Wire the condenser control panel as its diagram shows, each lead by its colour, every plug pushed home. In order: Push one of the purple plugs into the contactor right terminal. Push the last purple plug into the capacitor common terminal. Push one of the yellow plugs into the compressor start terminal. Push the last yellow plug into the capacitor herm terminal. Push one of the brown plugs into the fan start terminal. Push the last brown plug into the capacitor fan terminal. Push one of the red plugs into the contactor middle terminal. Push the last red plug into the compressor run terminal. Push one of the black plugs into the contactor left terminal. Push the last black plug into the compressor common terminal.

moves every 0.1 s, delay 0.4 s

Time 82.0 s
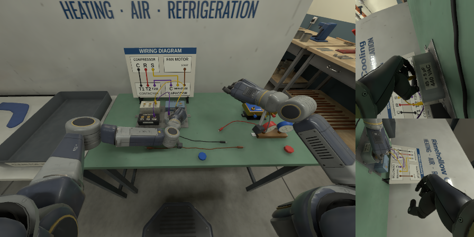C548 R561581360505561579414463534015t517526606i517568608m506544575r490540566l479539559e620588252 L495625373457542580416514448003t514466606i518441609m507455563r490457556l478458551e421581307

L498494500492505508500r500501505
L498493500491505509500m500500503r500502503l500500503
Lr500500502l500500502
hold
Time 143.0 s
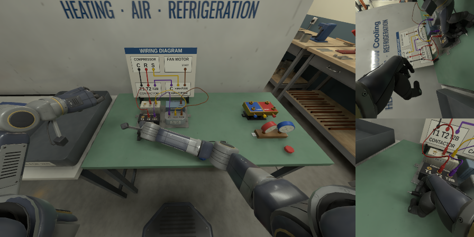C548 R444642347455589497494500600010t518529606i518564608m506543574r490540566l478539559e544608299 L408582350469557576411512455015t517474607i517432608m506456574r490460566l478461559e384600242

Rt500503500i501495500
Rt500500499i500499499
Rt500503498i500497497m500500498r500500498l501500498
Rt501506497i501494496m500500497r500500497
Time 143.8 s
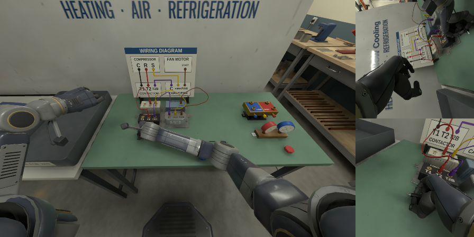C548 R444642347455589497494500600002t518533605i519557607m506543573r490540565l479539559e544608299 L408582350469557576411512455015t517474607i517432608m507456574r490460566l478461559e384600242

Rm500500497r500500497l500501498
hold
R501499499m500500497r499501497l500501498
R501496499501499499500
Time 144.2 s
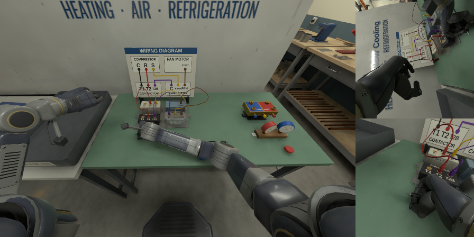C548 R444642347455589497494500600001t519534606i519556607m506543569r491540562l479539556e544608299 L408582350469557576411512455015t517474607i517432608m507456574r490460566l478461559e384600242

R501490499503498498500
R500478499505496495500t500505498i501495498m500501498r500501499l500501498e497486511
R500469500507494491500t500502498i501497498r500502499l500501499
R500470503510492487500m500501500r500502500
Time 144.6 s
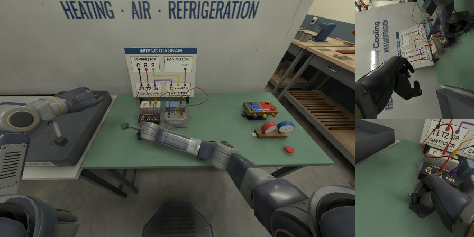C548 R444642347455589497494500600000t518534606i519556608m506543566r490540558l479540553e544608299 L408582350469557576411512455015t517474607i517432608m506456574r490460566l478461559e384600242

R499476505513490485500l501500501
R499482507515489483500t499502499m500500502r500500501
R499485509516488481500
R500487509517487479500
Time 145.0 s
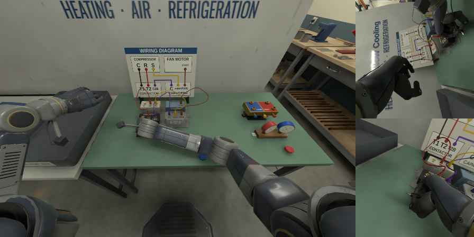C548 R444635347461592500489495599001t518534606i519556608m506544563r490541557l478541551e543602303 L408582350469557576411512455015t517474607i517432608m506456574r490460566l478461559e384600242

R499488509517486479500e489478508
R499488509517487479500e490478507
R500488508517487479500e491480506
R501488508517487479500e492481505
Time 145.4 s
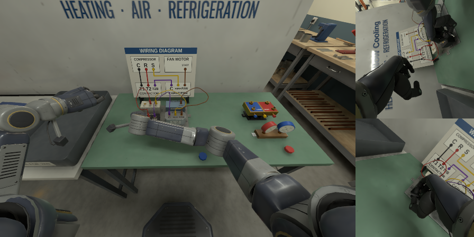C548 R445625351487597518468478592002t518534606i519557608m506544565r490542557l479541552e538593308 L408582350469557576411512455015t517474607i517432608m506456574r490460566l478461559e384600242

R500488508517487479500
R500489508517488480500
R501490509516489481500
R502490510515490483500
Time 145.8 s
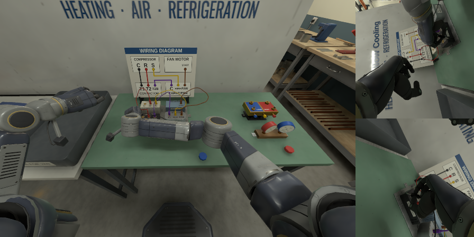C548 R445620357512589543441472576002t518534606i519557608m506544565r490542558l479541552e534584311 L408582350469557576411512455015t517474607i517432608m506456574r490460566l478461559e385600242

R502493510513490484500
R503499511511492486500
R504506513510493488500
R505515514508495490500
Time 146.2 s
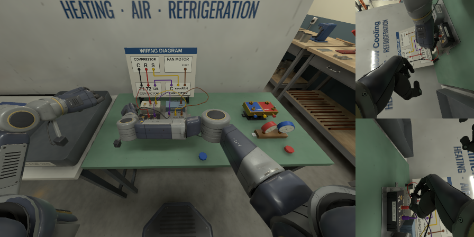C548 R445614362527568568420477556002t518534606i519557608m506544565r490542558l479541552e531577313 L408582350469557576411512455015t517474607i517432608m506456574r490460566l478461559e385600242

R506520514505496492500e498503499
R504515509
R502507504
R502503501500500500500
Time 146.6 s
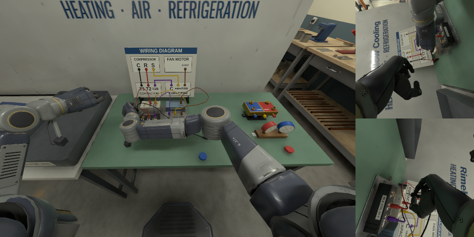C548 R446613368531548582410488541002t518534606i519557608m506544565r490542558l479541552e531575313 L408582350469557576411512455015t517474607i517432608m507456574r490460566l478461559e385600242

hold
hold
hold
R501502499500501501500
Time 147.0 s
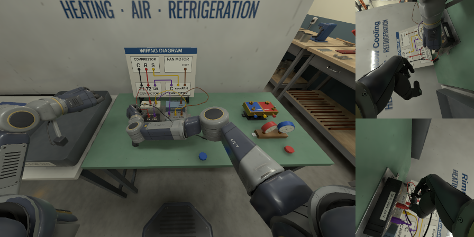C548 R448620373531542585408493538002t518534606i519557608m506544565r490542558l479541552e531576313 L408582350469557576411512455015t517474607i517432608m507456574r490460566l478461559e385600242

R501505499501501502500
R501505498501501502500
R501504499
R501504499
R501505499
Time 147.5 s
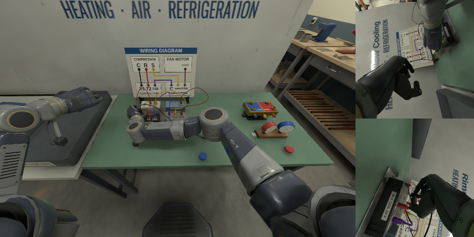C548 R448621373532542585408492538002t518534606i519557608m506544565r490542558l479541552e531577313 L408582350469557576411512455015t517474607i517432608m507456574r490460566l478461559e385600242

R501505499
R501504499
R501503499
Rt501503498i500496498
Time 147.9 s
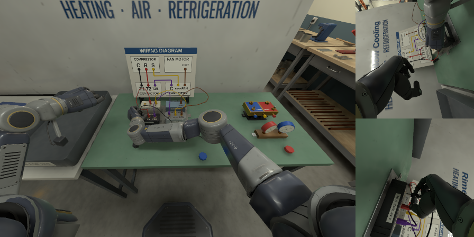C548 R448623373532542585408490539002t518534606i519557608m506544565r490542558l479541552e531579312 L408582350469557576411512455015t517474607i517432608m507456574r490460566l478461559e385600242

Rt502504498i501495498m500500499
Rr500501499l500500499
Rt502505498i501494497m500500498
R502501499500500501500t502511495i501489494m501500500l500500501
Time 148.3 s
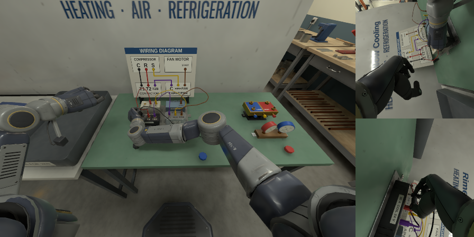C548 R448625373532542585408490539001t517534606i519557608m506544565r490542558l479541552e530580312 L408582350469556576411512455015t517474607i517432608m507456574r490460566l478461559e384600242

R502502499501500502500t504520488i504481487m500500501r500499501
R502504499t505528479i506475479m500500501
R502507498501500502500r500500499l500500499
R502510498t505529479i507474478m500501499
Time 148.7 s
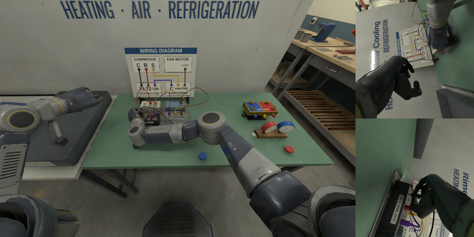C548 R448625373532542585408490539001t517534606i519556608m506544564r490543557l478541551e530580312 L408582350469557576411512455015t517474607i517432608m506456574r490460566l478461559e384600242

R502512498500500502500
R502514498t506527480m500500499
R501516498
R501516497499500501500
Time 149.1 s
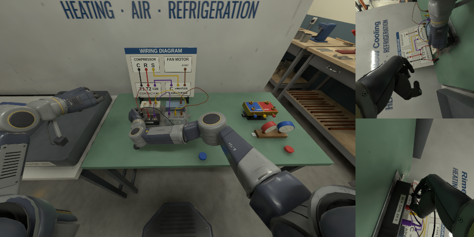C548 R448626373531541586409487539000t517535606i519556608m506544564r490542558l478541552e530581311 L408582350469556576411512455015t517474607i517432608m507456574r490460566l478461559e384600242

R502513497
R502510497
R500504498498500497500
R499499499498500495500e496493501
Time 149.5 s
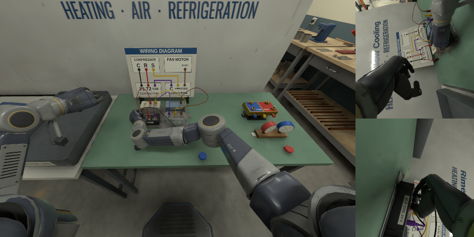C548 R448628374530541586409485539000t515537605i518557608m507545563r490543556l478541551e530583311 L408582350469556576411512455015t517474607i517432608m507456574r490460566l478461559e384600242

R500499499499499497500
Rt506527479m500500499l500501499
R500500498500500500500
hold
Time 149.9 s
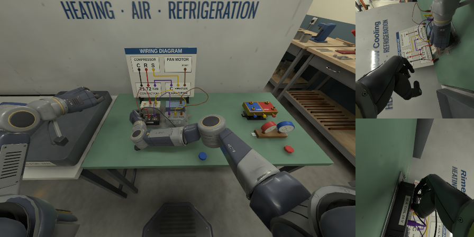C548 R448628374530542586409486539000t515537605i518557608m507545563r490543556l478541551e530583311 L408582350469557576411512455015t517474607i517432608m506456574r490460566l478461559e384600242

hold
R500499499t506525481i507473479r499501499
Rt505522485i506476483m500501499
R501499499t504518488i505480486r500501498l500500499
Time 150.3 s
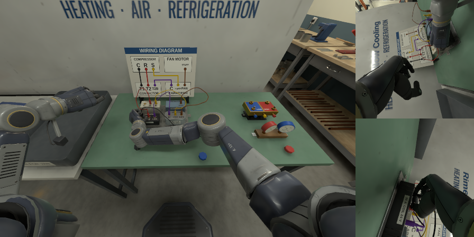C548 R448628373531542585408489539000t516537606i518557608m507545563r490543556l478542551e530581311 L408582350469557576411512455015t517474607i517432608m507456574r490460566l478461559e384600242

R501498499t503514491i503484490m500501498r500501498l500501499
R501497499t502510494i502488493m500501498r500501498l500501498
R501496499t501505497i501492496m500501498r500501498
Rt500501499i497496498r500501499
R502498498m500499503r500499502l501499502
Rm500498505r500499504l501498504
Rm500498506r500498505l501498504
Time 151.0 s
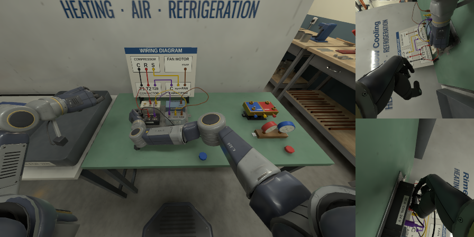C548 R448627373531542585408489539001t517536606i522557609m507546560r490544554l477543549e530581311 L408582350469557576411512455015t517474607i517432608m506456574r490460566l478461559e384600242

Rt500502499i501497499m500499503r500499502l500499501 L502499499t500501499i500498499
R501498498t500501500i500499500m500501498r500500498l500501499 L508501502498500497500
R500497495t500499500i500501500m500502497r500502498l500502498 L516503507495500493500t500501500
R498497489t500498500i500502499m500501497r500501498l500501499 L523506512492500489500
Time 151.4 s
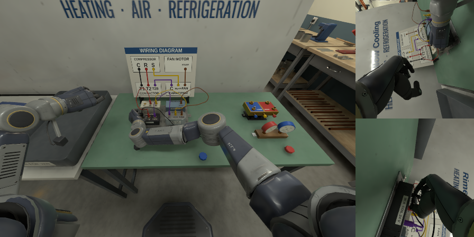C548 R448627373531542585408489539002t517534607i518556609m507545562r490543556l478542550e531581311 L408582350469557576411512455015t517474607i517432608m507456574r490460566l478461559e385600242

R496496483t500496500i500503499l500500499 L528509516491500487500
R493491477t500495500i499505499 L533510519489499486500
R496484474499501500500t500492500i499510500m500499505r500498503l501498503e496493501 L538511519488498485500e502492532
R521480474493504497500t500495500i499508499m500498508r500498507l501498506e515488508 L543512518487498483500e506493533
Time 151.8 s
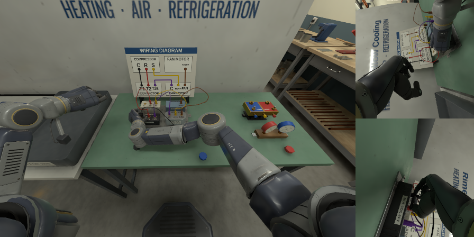C548 R448627372531541585408489539003t517534607i518557610m507546563r490543556l478542551e530581311 L411583352472561574412515455017t517475606i517430607m506456574r490460566l478461559e384599245

R549478476486506495500m500500507r500499505l501498506e538486514 L548513517486498483500e510497534
R565478480481504495500m500500506r500500502l501499504e556485514 L554514514485497483500e514499535
R570478482477501496500m500499505r500500502l500500502e566485510 L558515511484496483500e517501533
R570478483476497498500l500500502e574486502 L561516505484495484500e520503531
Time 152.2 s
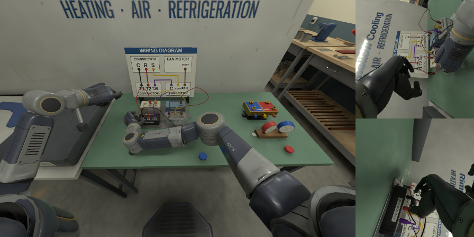C548 R446623363532542585409489539012t517528606i518564608m507545563r490542556l478542551e529579311 L426589359486577562417525450017t517475606i517430607m506456574r490460566l478461559e385596258

R569477483478494500500e579488492 L563516499484494485500e522505528
R569475484482493503500r500500502e581491480 L563516492484493486500e524507525
R569473487486492506500l500500501e581495468 L563515485483493486500e525509521
R568472492491493508500r500500502e577501457 L564513479483493488500e527509520
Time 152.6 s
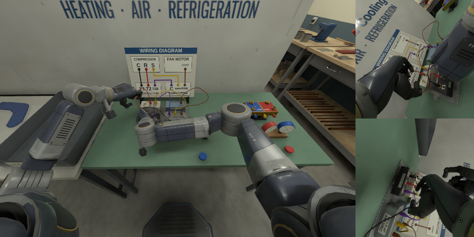C548 R471614353539561569410507544016t517525606i517568608m507544572r490541562l479540557e552573316 L450596365506591541428533439017t517475606i517430607m506456574r490460566l478461559e390595273

R568472497496495509500e570506446 L563512476484493489500e529508519
R568474500503497510500r500499501l501499501e561513437 L563513476484492491500e531507520
R567474503508499510500e550520430 L563514477484491493500e536505522
R567475505512502510500e536526428 L564516478485491494500e541504520
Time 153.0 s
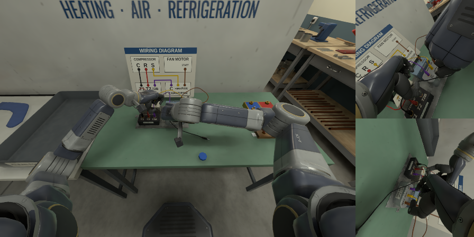C548 R500604346528579554406513530016t517525607i517568608m507543574r490541564l478540559e587569308 L478604362525595518441529424017t517475606i517430607m506456574r490460566l478461559e400598284

R565477506516505509500e523529429 L563517479486490495500e544503518
R563479506516507506500e511527438 L561521479488491497500e545504514
R556481505515508503500e503522451 L555523480491493498500e542504509
R533489503509506501500 L532515487495496499500e525502504
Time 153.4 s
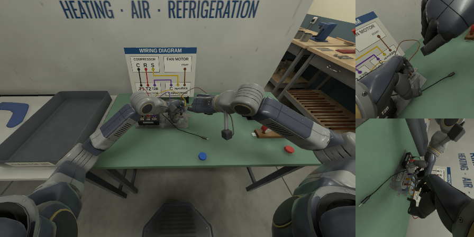C548 R529593346513580558403498525016t517525607i517568608m507543574r490540566l479539560e614575280 L507610351536593498454516412017t517475606i517430607m506456574r490460566l478461559e414601293

R509496501 L509504495
R498499500
hold
R499500498500500500500
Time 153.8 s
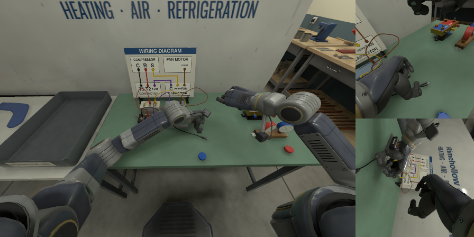C548 R557583349512566574407482531016t517525607i517568608m507543574r490540566l479539560e620587253 L534619341542590486467501406017t517475606i517430607m506456574r490460566l478461559e433603300

hold
L499498499
hold
hold
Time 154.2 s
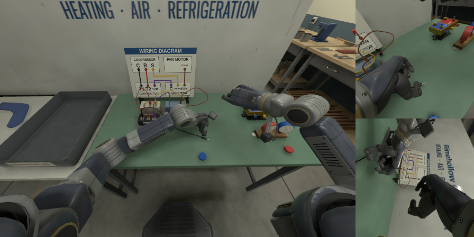C548 R560582350513564575407481532016t517525607i517568608m507543574r490540566l479539560e620588250 L537621340542589485468499405017t517475606i517430607m506456574r490460566l478461559e436603300

hold
hold
L500512497
L501525495
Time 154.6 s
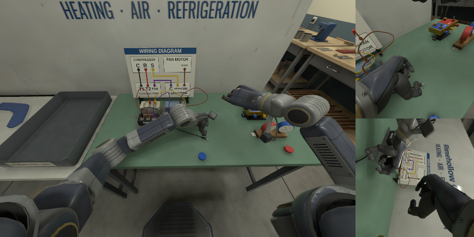C548 R560582350513564576407481532016t517525607i517568608m507543574r490540566l479539560e620588250 L537621340542589485468500405017t517475606i517430607m506456574r490460566l478461559e435603300

L501530496501501499500
L501529498
L500518498
Le499500500
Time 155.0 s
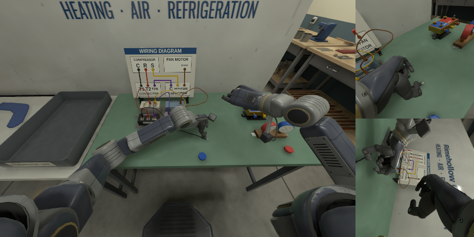C548 R560582350513564575407481532016t517525607i517568608m507543574r490540566l479539560e620588250 L537623340542589485468500405017t517475606i517430607m506456574r490460566l478461559e435604299

hold
hold
hold
hold
